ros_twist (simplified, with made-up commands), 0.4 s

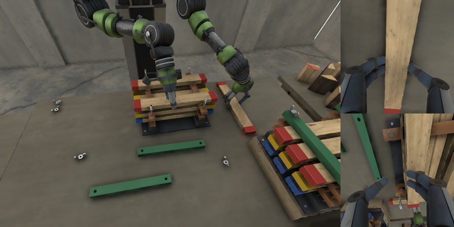R 440 63 180, -2 17 -99, -100 2 2, 37, tips 0 -27 145, 12 27 146, -12 27 146. L 354 414 27, 0 0 -100, 0 100 0, 44, tips 0 30 144, 12 -31 146, -12 -31 146. Base. Camera 888 -41 629, -64 14 -75, 19 98 3

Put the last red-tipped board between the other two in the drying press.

right_twist: {linear: {x: 0.149, y: -0.024, z: -0.157}, angular: {x: 0.13, y: 0.00, z: 0.00}}
right_gripper: {position: 0.044}
right_thumb: {thumb_x: 0.000, thumb_y: 0.000, thumb_z: 0.000}
right_index: {index_x: 0.000, index_y: 0.000, index_z: 0.000}
right_middle: {middle_x: 0.000, middle_y: 0.000, middle_z: 0.000}
left_twist: {linear: {x: 0.000, y: 0.000, z: 0.000}, angular: {x: 0.00, y: 0.00, z: 0.00}}
left_gripper: {position: 0.029}
left_thumb: {thumb_x: 0.000, thumb_y: 0.000, thumb_z: 0.000}
left_index: {index_x: 0.000, index_y: 0.004, index_z: 0.000}
left_middle: {middle_x: 0.000, middle_y: 0.004, middle_z: 0.000}
cmd_vel: {linear: {x: 0.000, y: 0.000}, angular: {z: 0.000}}
